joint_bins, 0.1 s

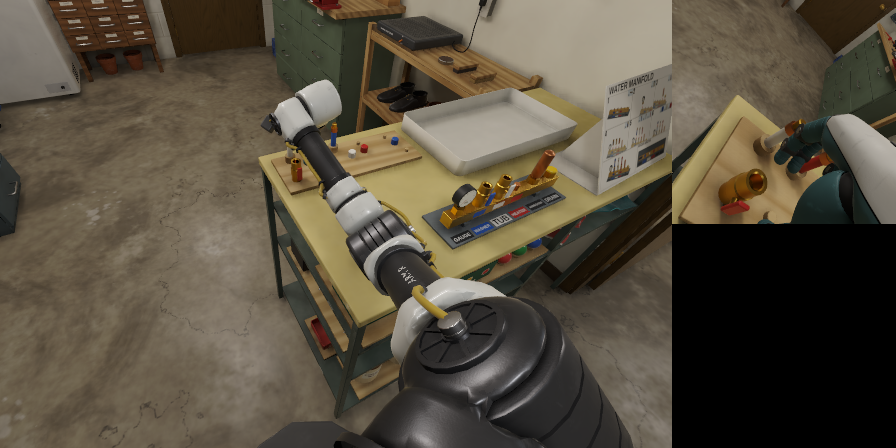R joints 42 37 70 18 -72 9, 599 -573 107, 1 -12 -99, 92 -40 6, 51, tips 15 14 124, 24 80 125, 6 80 125, -10 40 66, -22 39 59. Torso joints 305. Base. Head -50 44. Camera 97 -69 606, 40 -55 -73, -76 -64 6

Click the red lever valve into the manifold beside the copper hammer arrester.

128 128 128 128 128 128 137 128 128 128 128 128 128 128 128 128 128 128 128 128 128 128 128 128 128 128 128 128
